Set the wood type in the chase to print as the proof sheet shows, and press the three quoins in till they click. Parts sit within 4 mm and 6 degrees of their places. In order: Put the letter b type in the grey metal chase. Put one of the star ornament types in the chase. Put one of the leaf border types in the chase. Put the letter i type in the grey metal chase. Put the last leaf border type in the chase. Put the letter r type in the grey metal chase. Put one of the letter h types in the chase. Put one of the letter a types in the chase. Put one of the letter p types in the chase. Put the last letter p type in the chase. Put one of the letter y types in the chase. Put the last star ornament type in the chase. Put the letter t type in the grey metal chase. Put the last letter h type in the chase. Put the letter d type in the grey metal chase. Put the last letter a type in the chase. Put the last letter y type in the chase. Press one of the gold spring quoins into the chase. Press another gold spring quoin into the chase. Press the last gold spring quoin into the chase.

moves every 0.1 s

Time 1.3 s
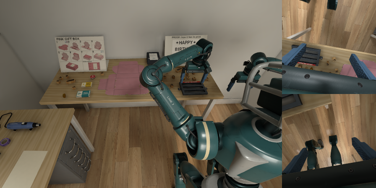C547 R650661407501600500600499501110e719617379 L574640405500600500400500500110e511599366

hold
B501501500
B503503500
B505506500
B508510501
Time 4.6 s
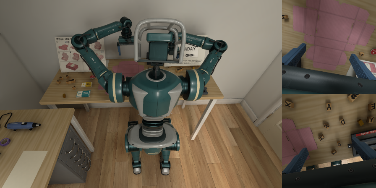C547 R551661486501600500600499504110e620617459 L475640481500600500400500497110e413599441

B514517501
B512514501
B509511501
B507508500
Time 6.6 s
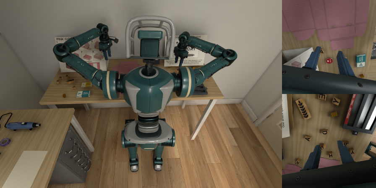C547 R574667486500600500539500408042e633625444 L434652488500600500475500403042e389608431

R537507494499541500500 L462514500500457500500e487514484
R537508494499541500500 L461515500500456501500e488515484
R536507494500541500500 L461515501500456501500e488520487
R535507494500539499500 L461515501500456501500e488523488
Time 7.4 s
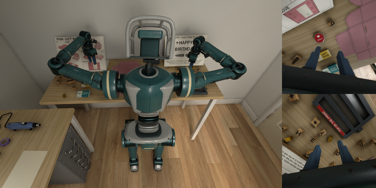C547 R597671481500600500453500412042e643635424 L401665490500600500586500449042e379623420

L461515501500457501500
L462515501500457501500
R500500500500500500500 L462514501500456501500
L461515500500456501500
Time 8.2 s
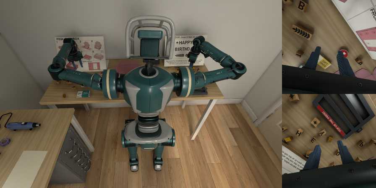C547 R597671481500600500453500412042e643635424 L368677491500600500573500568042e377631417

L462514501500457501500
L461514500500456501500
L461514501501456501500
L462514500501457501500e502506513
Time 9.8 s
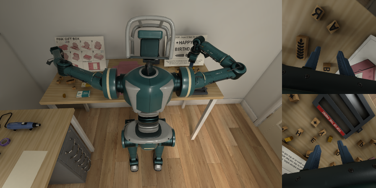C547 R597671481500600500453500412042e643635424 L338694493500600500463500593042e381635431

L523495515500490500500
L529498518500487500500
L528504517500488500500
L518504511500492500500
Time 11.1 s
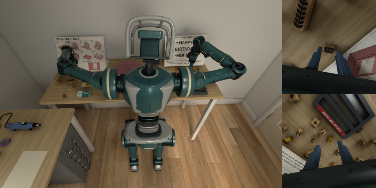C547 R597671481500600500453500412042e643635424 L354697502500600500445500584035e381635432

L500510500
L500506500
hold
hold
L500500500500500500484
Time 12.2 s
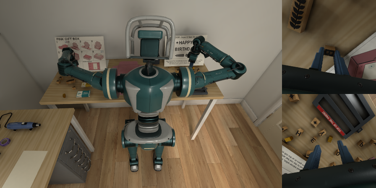C547 R597671481500600500453500412042e643635424 L354700502500600500445500584025e381635432

L500498500
L500487500
L501474500500501500500
L510467500500506500500
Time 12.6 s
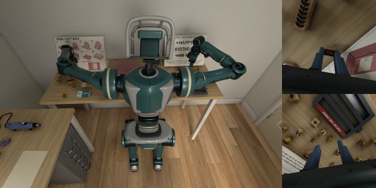C547 R597671481500600500453500412042e643635424 L355693502500600500446500584025e381634432

L523468499500513500500e497489489
L541479497500523500500e495493483
L556492495500531499500e495497481
L564499495499536499500
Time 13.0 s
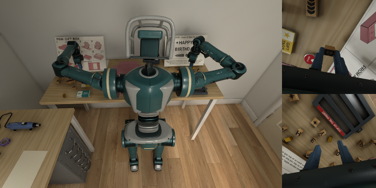C547 R597671481500600500453500412042e643635424 L373686500499600501480499598025e379631425

L565499495499537499500
L565498495500537499500
L566499495500537499500
L566499495499537499500
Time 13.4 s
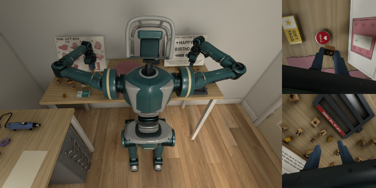C547 R597671481500600500453500412042e643635424 L400685497499600501533499594025e379631424

L566499495499537499500
L565499495499537498500e508488519
L562500495499535499500e510486522
L551499496500529499500e510489521
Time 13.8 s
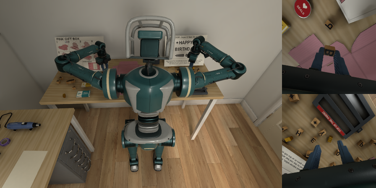C547 R597671481500600500453500412042e643635424 L427684494499600500576501565025e382627431

L538499497500521499500
L520500498500511499500
hold
hold
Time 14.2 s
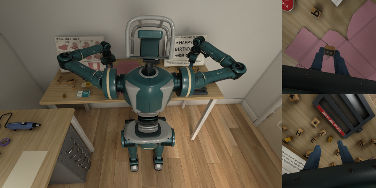C547 R597671481500600500453500412042e643635424 L434684493500600500584500554025e385625436

hold
B499498498
B498493493
B496486485
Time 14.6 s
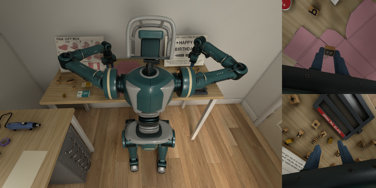C547 R600671479500600500452500412042e644635423 L437684493500600500585500553025e386625436

B494480476
B492474469
B491469465
B490466462
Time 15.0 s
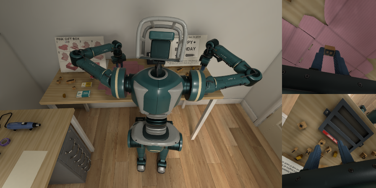C547 R619671468500600500444500417042e656635409 L458684497500600500589500545025e400625444

B489466460
R500500500 B489467461
B490469464
B492473468
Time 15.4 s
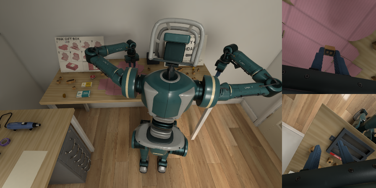C547 R641671451500600500435500424042e672635388 L484684498500600500594500535025e421625452

B494478474
B495485482
B497492490
B500496495
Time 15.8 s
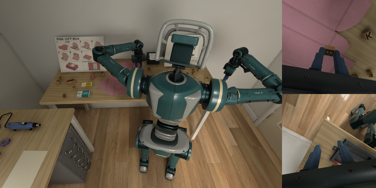C547 R649671443500600500432500427042e678635376 L495684497500600501595500530025e432625455

B503493492
B504486483
B506478473
B507472466
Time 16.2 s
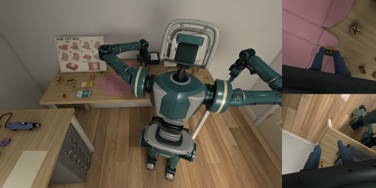C547 R657671439500600500429500430042e683635371 L505684500500600500597500526025e441625460

B508468461
B509466459
B509466458
B509467460
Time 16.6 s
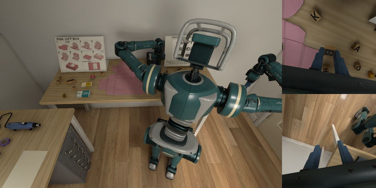C547 R680671423500600500420500440042e695635354 L537684504500600500599500513025e465625472

B508471464
B506476471
B504483479
B502490488
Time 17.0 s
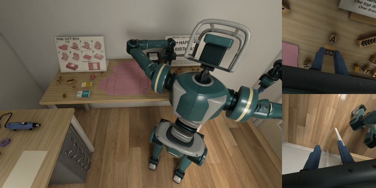C547 R693671412500600500415500447042e703635341 L557684504500600500600500505025e485625479

hold
hold
hold
hold
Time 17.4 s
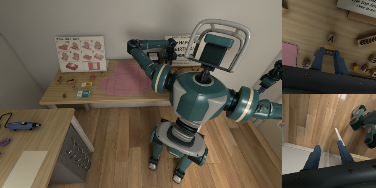C547 R693671412500600500415500447042e704635340 L557684504500600500600500505025e486625479

hold
L511500492500508500500
L524501484500516500500
L538501474500526500500
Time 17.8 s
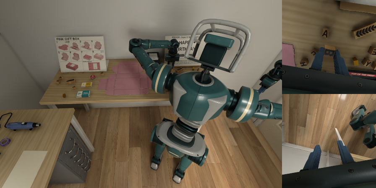C547 R693671412500600500415500447042e704635340 L564685499500600501599500489025e489624481

L547501467500533500500
L552501463500536500500e546487518
L554501463499537499500e551487516
L554501463499537499500
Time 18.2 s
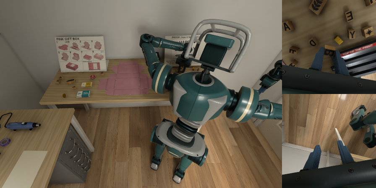C547 R693671412500600500415500447042e704635340 L585685483500600500580500440025e508619487

L554501462499537499500
L554502462500538500500
L554502463500538500500
L553502464500537499500
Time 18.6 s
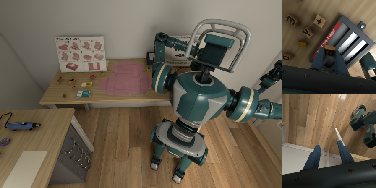C547 R693671412500600500415500447042e704635340 L607686466499600500537501407025e534618490

L550502466500534499500e557502493
L538508474500526499500e544504492
L524513484500516499500
L510511494499507499500
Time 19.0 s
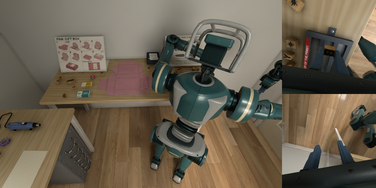C547 R693671412500600500415500447042e704635340 L621690456500600500504500400025e553620487

L503504499500502500500
L500501500500500500500
L500500500
hold
L498503502
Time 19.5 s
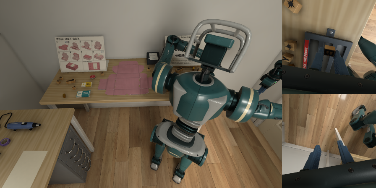C547 R693671412500600500415500447042e704635340 L621690456500600500503500400025e554621487

L496507502
L496508502
L498507501
L500508500
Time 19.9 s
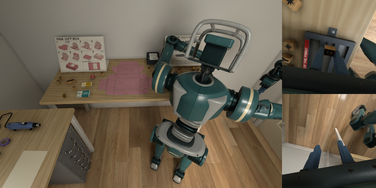C547 R693671412500600500415500447042e704635340 L620693457500600500504500400025e553623487

L500510499
L501511500
L501511500
L502508500
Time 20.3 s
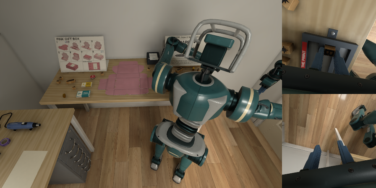C547 R693671412500600500415500447042e704635340 L620697457500600500504500400025e554625488

L502505500
L502502500
hold
hold
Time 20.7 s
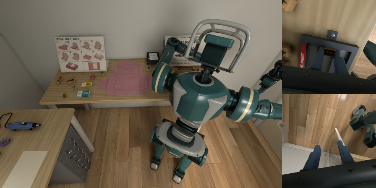C547 R693671412500600500415500447042e704635340 L621699457500600500504500400025e555626488

hold
L500499500500500500510
L500499500500500500507
L500500500
hold
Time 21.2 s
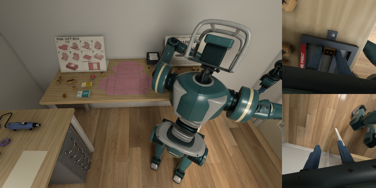C547 R693671412500600500415500447042e704635340 L621699457500600500504500400035e555626488

L500497500
L500491500
L499485504500505500500
L497483510500514500500
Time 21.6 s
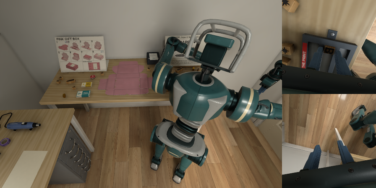C547 R693671412500600500415500447042e704635340 L621695457500600500501500400032e554624488

L496486516500525500510
L494493521500534500500
L492499525500539500500
L492501526500540500500
